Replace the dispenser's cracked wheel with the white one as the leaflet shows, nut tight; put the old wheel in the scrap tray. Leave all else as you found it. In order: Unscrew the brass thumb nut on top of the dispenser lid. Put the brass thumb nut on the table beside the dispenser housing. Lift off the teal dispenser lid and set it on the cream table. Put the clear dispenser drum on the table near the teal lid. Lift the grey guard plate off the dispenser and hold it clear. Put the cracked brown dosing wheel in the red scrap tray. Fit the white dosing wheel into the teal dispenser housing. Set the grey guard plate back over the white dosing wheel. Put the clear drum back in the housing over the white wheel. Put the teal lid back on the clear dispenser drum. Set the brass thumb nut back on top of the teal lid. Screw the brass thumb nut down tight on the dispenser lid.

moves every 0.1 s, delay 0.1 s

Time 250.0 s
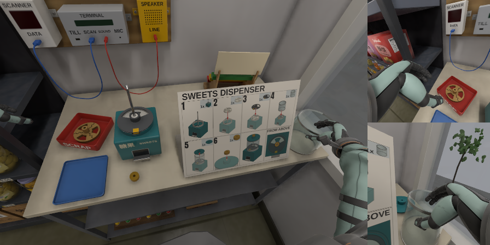C549 R619610340483576563569464562042t513511604i518566605m503567605e590620236 L408572316526582551590499456046t513490605i518432605m503431605e370559230 E481542

R500518499t500504500i500495500m500495500
R500512499t500504500i500495500m500495500
R500505499t500504500i500496500m500495500
R500501499t500504500i500496500m500495500
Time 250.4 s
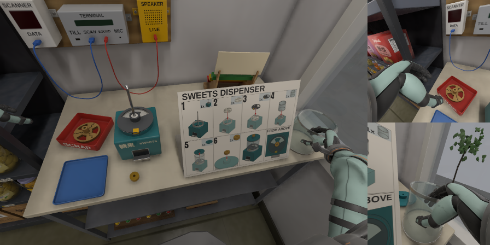C549 R619617340483576563569464562032t513516604i518560605m503561605e586621234 L408572316526582551590499456046t513490605i518432605m503431605e370559230 E481542

Rt500504500i500496500m500495500
Rt500504500i500496500m500495500
Rt500504500i500496500m500495500
Rt500505500i500496500m500495500
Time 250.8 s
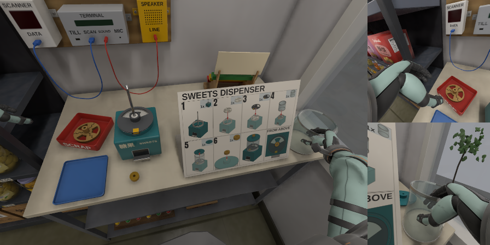C549 R619617340483576563569464562023t513520605i518555605m504555605e586621234 L408572316526582551590499456046t513490605i518432605m503431605e370559230 E481542

Rt500505500i500495500m500495500
Rt500505500i500495500m500495500
Rt499505500i500495500m500495500
Rt499505500i500495500m500495500
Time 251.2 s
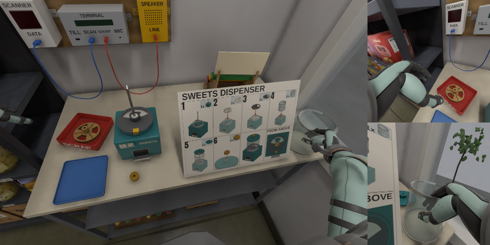C549 R619617340483576563569464562012t513525605i518550605m504550605e586621234 L408572316526582551590499456046t513490605i518432605m503431605e370559230 E481542

Rt500505500i500495500m500501500
Rt500505500i500495500m500501500
Rt500505500i500495500m500502500
Rt500502499i499498499m500499500
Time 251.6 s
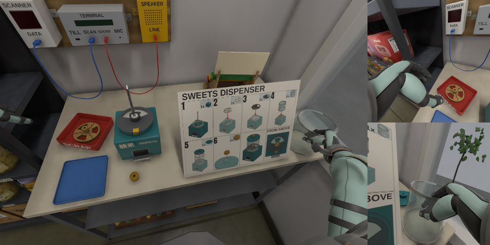C549 R619617340483576563569464562005t513530605i518546606m504549605e586621234 L408572316526582551590499456046t513490605i518432605m503431605e370559230 E481542

Rt502516494i498489495m500494498
Rt504529484i498479488m500489495
Rt504530484i499481489
Rt503530484i499481489
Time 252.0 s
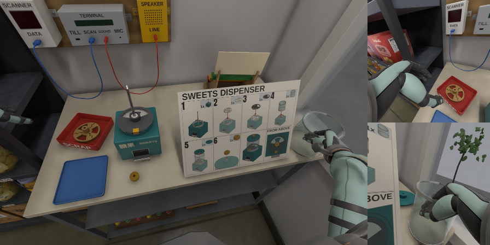C549 R619617340483576563570464562000t514533604i517544606m503542603e586621234 L408572316526582551590499456046t513490605i518432605m503431605e370559230 E481542

Rt503531482i499478486m501495497
Rt503528485i499478487m501495497
Rt503529483i498477486m501494497
Rt504532481i498475485m501493496
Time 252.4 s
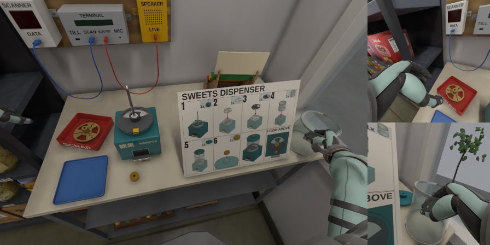C549 R619617340483576563570464562000t514534603i518545605m503543603e586621234 L408572316526582551590499456046t513490605i518432605m503431605e370559230 E481542

hold
hold
R499494499t503531481
R499490499
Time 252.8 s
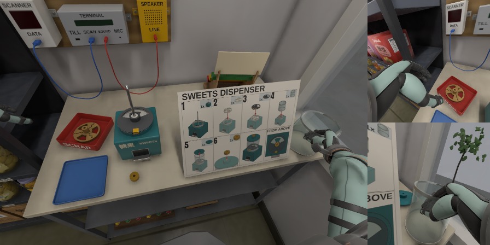C549 R619617340483576562570464562000t514534603i518545605m505543603e586621234 L408572316526582551590499456046t513490605i518432605m503431605e370559230 E481542

R500486499
R500482500
R500476506501499500500
R500470513501497499500t502531481m499492495
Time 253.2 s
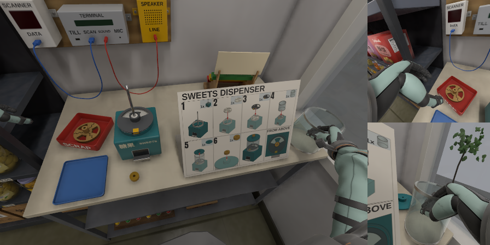C549 R618611340483576563570465563000t514534603i518545605m505543603e588621236 L408572316526582551590499456046t513490605i518432605m503431605e370559230 E481542

R499463519500496499500
R498457523500496500500e526487537
R497454526501496500500
R497454526501496499500
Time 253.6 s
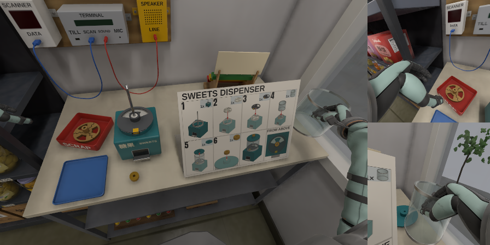C549 R618595350479576561566465566000t514534603i518545605m506543603e598616247 L408572316526582551590500456046t513490605i518432605m503431605e370558230 E481542

R496453526501495499500
R496453526501494499500
R495454525501494499500
R494454525501495500500
